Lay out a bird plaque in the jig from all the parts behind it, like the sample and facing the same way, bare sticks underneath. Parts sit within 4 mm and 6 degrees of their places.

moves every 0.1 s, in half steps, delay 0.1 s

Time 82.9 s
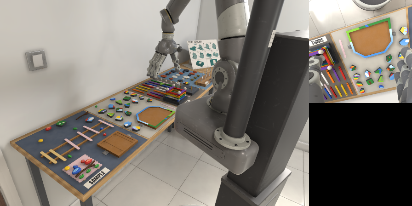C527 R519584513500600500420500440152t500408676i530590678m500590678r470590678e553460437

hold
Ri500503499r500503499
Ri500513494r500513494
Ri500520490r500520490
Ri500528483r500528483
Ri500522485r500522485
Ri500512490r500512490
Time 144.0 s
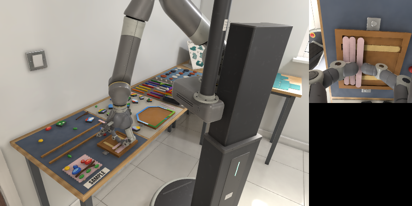C527 R468647435499600500417499555004t500484658i530616664m500511660r470616664e501485443

Ri500500501m500500499
Rt500499500m500501500r500500501
Rt500497500i500501499m500502500
Rt500496500m500504500r500499501
R500500500t500496500m500504500
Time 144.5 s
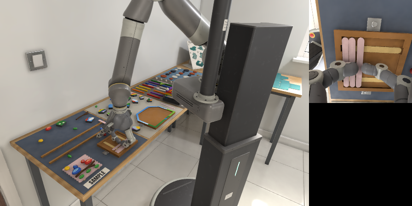C527 R468648435499600500417499555005t500484657i530616665m500512660r470618663e500486443

Rt500496500i500500501
Ri500501500
Ri500499501
R496496503i500501500
R491492508502498502500
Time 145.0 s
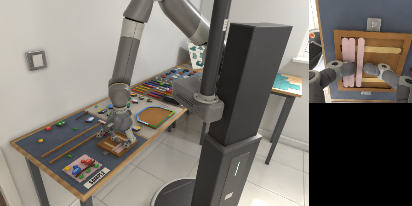C527 R468648435499600500417499555014t500479657i530616665m500516660r470616664e500486443

R484494513t500501501i500504497m500501500r500503497
R480500513505500503500i500506495r500506495
R485506510i500506495m500501500r500507495
R494508503t500501500i500505495m500501500r500505496
R502504500r500502498
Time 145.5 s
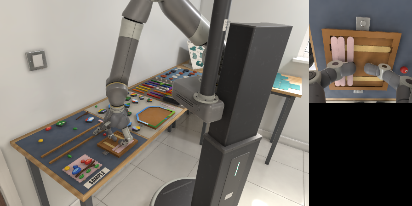C527 R464648438497600502416496554014t500480658i530621660m500517660r470622659e500486442

R506504497r500501499
R506502497r500504497
R506502497i500503497
R506502497t500499502i500503497r500502498
R507502495i500503497
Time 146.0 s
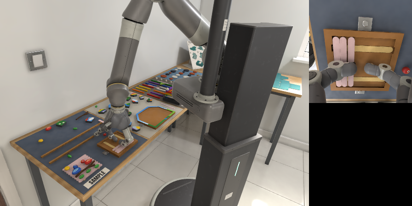C527 R465648437497600502416496555013t500481657i530618663m500517660r470624657e500486442

R507502495i500507494
R506502497t500498502
R504498499i500508493
R504492499t500497502i500504496
R502486500i500502498
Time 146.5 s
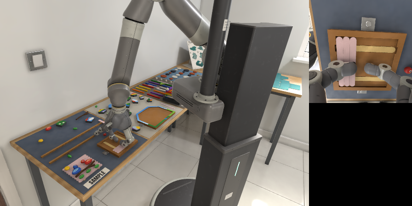C527 R466648436497600502416496555013t500481658i530623659m500517660r470624657e501486441

R500482500t500499500i500502498
R500488500t500500499i500504496
Rt500501499
hold
hold
R499486504500488500500
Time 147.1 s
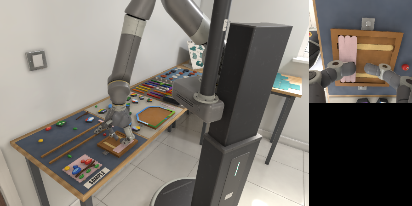C527 R466645436497600502416496554014t500480658i530622660m500517660r470624657e503484441

R494472513500472500500t500498500m500502500
R483466533500456500500
R470470551500444500500
R462482565500436500500
R459492571500430500500
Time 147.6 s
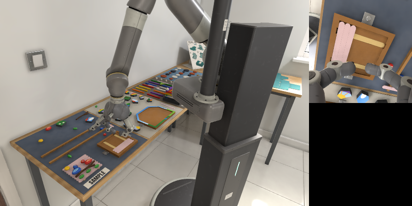C527 R463639441496600502405496531017t500479658i530622660m500519660r470624657e505479451

R457498574498430500500
R457500574498430502500
R457500574500430502500
R459502571500430500500
R459506569498432500500
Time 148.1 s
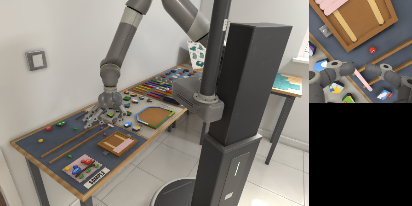C527 R451637461495600498407495464018t500478658i530622660m500519660r470624657e503484477

R462512565498438502500
R473518547500450502500
R484520527500464500500
R494514511500482500500
R499504504
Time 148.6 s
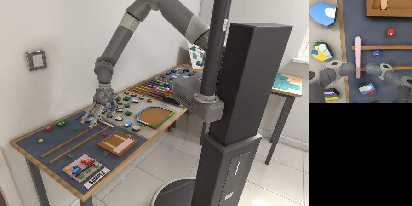C527 R441641478497600495443494418018t500478658i530622660m500519660r470624657e501494496

hold
hold
R500518500500500502500
R500534500
R500532498
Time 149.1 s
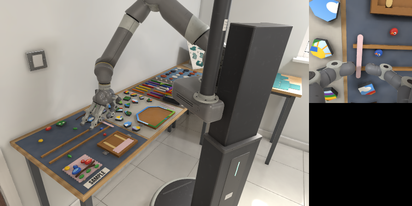C527 R441643478496600495445494417018t500478658i530622660m500519660r470624657e501495496

R500520498
R500512500
R500508502
hold
R502502500
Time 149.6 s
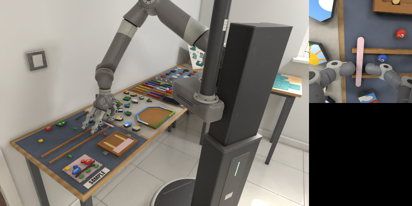C527 R441649478496600495445494417018t500478658i530622660m500519660r470624657e498499496

Rt500505500i500503497m500496500
Rt500506500m500495500
Rm500495500
Rt500504500m500495500
Rt500503500m500495500
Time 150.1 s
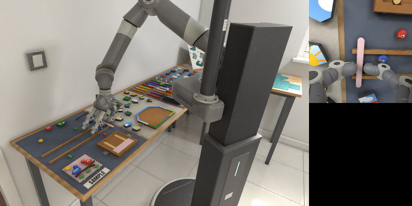C527 R441649478496600495445494417009t500483658i530621660m500515660r470624657e498499496

Rt500503500m500495500
Rt500501500m500498500
R500500500t500500499i500503498m500498499r500498502
R500500500i500501499m500498498r500495504
R500496500t500501499i500499500m500497498
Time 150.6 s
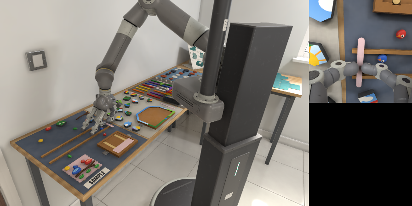C527 R441649478496600495445494417004t500485658i530622660m500512661r470624658e498499496

R500492500i500497502r500496503
R500486500i500495504r500496503
R500484500
R500490500
hold
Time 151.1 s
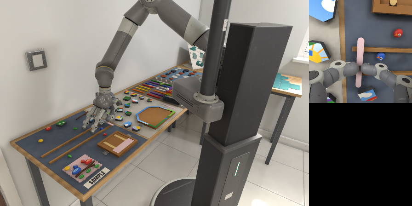C527 R441646478496600495445494417003t500484658i530617663m500511660r470617663e499497496

hold
R505490493500512500500
R511480482500528500500
R522478462502544498500
R532484446502556498500
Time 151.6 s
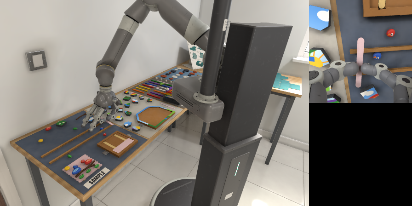C527 R443644475496600496433494426003t500484658i530616664m500511660r470616663e500494493

R538492435502564498500
R541496431501568496500
R541498431499570496500
R541498431500572498500
R543500430500572498500
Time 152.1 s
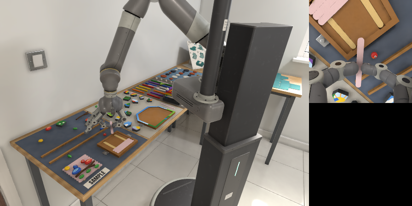C527 R453642457497600499402496481003t500484658i530616664m500511660r470616663e500486472

R541502429500570498500
R540506433499568496500
R535510440499562496500
R528518457498550498500
R516522473498536500500
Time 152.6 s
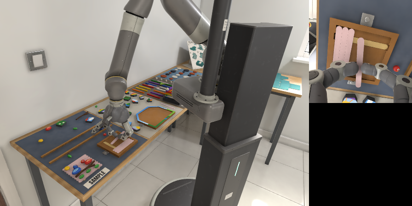C527 R463643440499600500408499540003t500484658i530616664m500511660r470616663e502483449

R506514489500518500500
R502504498
hold
hold
R500504500
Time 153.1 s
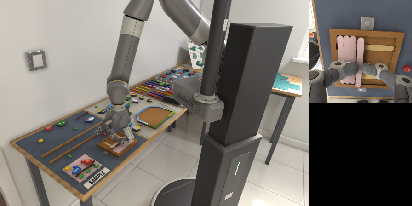C527 R466646437498600500416499555003t500484658i530616664m500511660r470616663e501485445

R500508500500500498500
R500508500
R500506500i500501499m500499500r500501500
R500504500t500501500i500501500r500501500
Rt500499500i500500501m500501500r500499500
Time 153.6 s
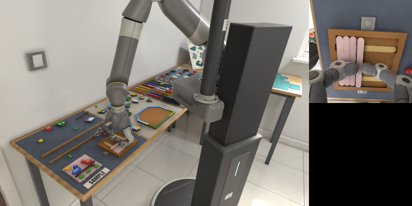C527 R466648437499600500416500555003t500484658i530616664m500511660r470617663e500486445

Rt500497500m500502500r500500499
Rt500496500m500504500r500500499
Rt500495500i500502498m500505500r500501500
Rt500496500
Rt500496500i500505496r500499501
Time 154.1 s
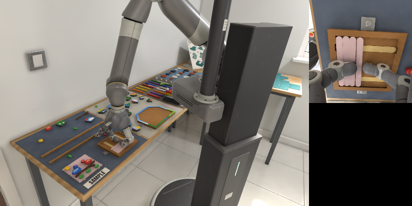C527 R466648437499600500416500555011t500481658i530615665m500515660r470618663e500486445

Ri500504496r500499500
Rr500502498
R500498500t500500501r500502498
R496494503i500504497r500504496
R491492508500500502500t500502500m500501500r500507494
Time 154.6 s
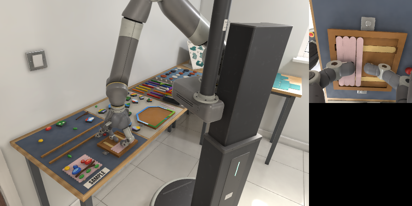C527 R466648437499600500416500555015t500478658i530614666m500516660r470614666e500486445

R484496513503500504500r500509492
R478500516505500505500i500505496r500508494
R485504508i500505496
R496508503t500501500i500505496r500504497
R504506499r500505496
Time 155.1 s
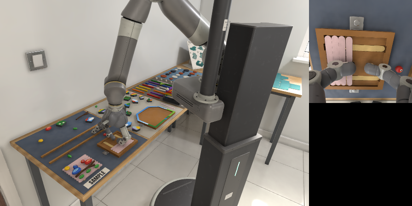C527 R461648439497600502416496555015t500480658i530622660m500517660r470619662e500486444

R506502497i500502498r500505496
R508502497i500502498r500505496
R508502497
R508502497i500503497
R508500497t500499501r500502498
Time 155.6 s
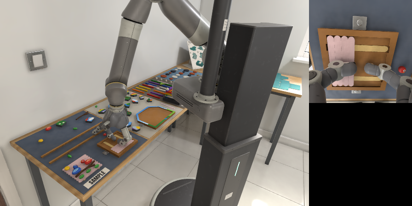C527 R463648439496600502416496555013t500481657i530622659m500517660r470623659e500487443

R506496497
R502492498
R500484500i500504496
R500482500
R500488500
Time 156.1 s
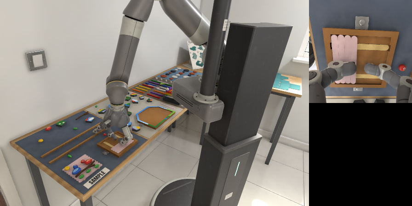C527 R464646438496600502416496555014t500480658i530622659m500517660r470623659e501485443

hold
hold
R502480512500506500500
R504462528500514500500t500498500m500502500
R510462561500524500500
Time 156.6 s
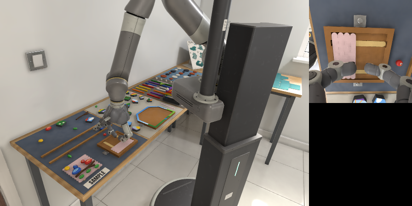C527 R464642440496600502418496558014t500480658i530622659m500517660r470623659e503482444

R513472593500532500500
R514486611500536502500
R515496619502538502500
R517500621502538500500
R515500621502536500500
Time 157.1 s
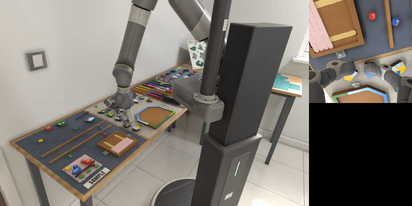C527 R467637464496600504438495578017t500479658i530622659m500519660r470623659e508477457

R518500623502536500500
R518498623502538502500
R517498621502538502500
R517500621502536500500
R517502621502538500500
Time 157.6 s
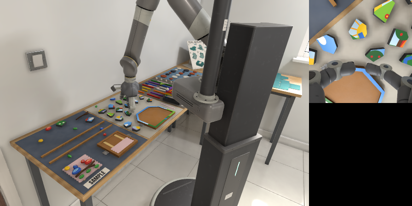C527 R472637502498600506474494596017t500479658i530622659m500519660r470623659e509477475

R515500621504538499500
R515498621504536499500
R515500619502536500500
R517500621502538500500
R517500621504538499500
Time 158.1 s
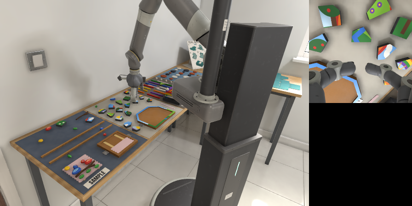C527 R476637533501600508506492600017t500479658i530622659m500519660r470623659e509482491

R515500621504536499500
R515502621502536500500
R517508617502536502500
R515516605504534499500
R510528575504528499500
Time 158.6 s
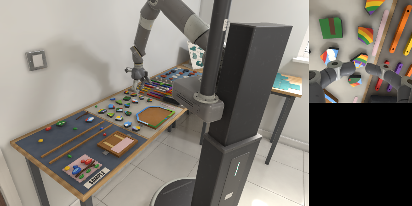C527 R481638570505600508544491589018t500479658i530622659m500519660r470623659e508493505

R505536544502518500500
R503524518502508502500
R501506504502502502500
hold
R500500498
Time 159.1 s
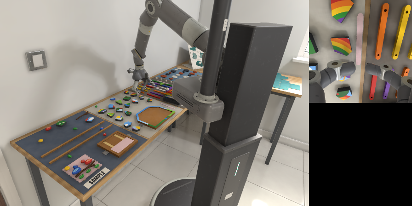C527 R482644578506599508555490583018t500479658i530622659m500519660r470623659e505502512

R500504500
R500518500
R498532500
R498532500
R500522500
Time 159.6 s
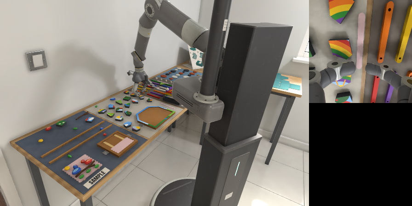C527 R482649578506599508555490583018t500479658i530622659m500519660r470623659e504505513

R500512500
R500508500
R500506500t500499500
hold
hold
Rt500504501i500503497m500495499r500502498
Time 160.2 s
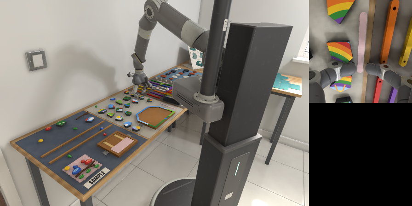C527 R482651578505599509555490583017t500479657i530622659m500519660r470623659e504507514

hold
Rm500495500
Rt500503501i500503497m500495500
Rt500503501m500496500
Rm500495500
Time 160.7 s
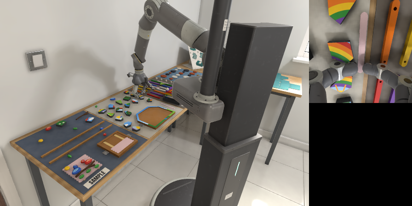C527 R482651578505599508555490583006t500483657i530621660m500513660r470622660e504507514

Rt500500501m500499500
Rt500499500i500503498m500498499r500501499
R502502502i500501499r500499500
R502498502t500501500m500497498r500499501
R502492502i500497502
R500486502i500496503m500498499r500502499
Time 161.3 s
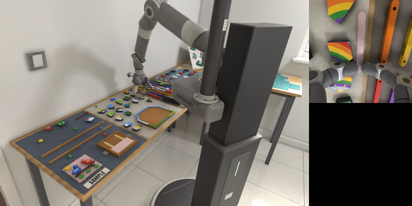C527 R482651578506599509555490583005t500483657i530622660m500511660r470618663e504507514

R500486500i500495504
hold
Rr500498501
Rr500497502
Rr500496503
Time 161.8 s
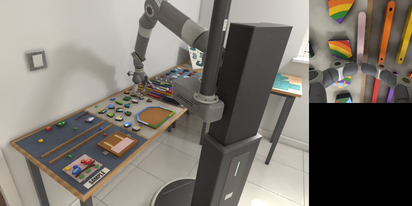C527 R482648578506599509555490583005t500483658i530616664m500511660r470618662e504505513

R499488496500498500500
R498470488500490500500
R497460466500482500500
R493460434498474500500
R491472406498468500500
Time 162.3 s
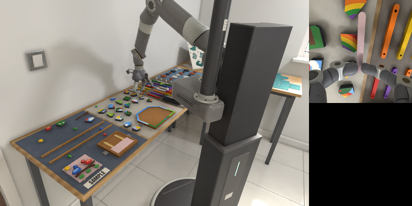C527 R481642573505599509546490588005t500483658i530616664m500511660r470615665e506499510

R488486390498464500500
R488496385496462501500
R489500384496462499500
R489500384496462499500
R487500383496462499500
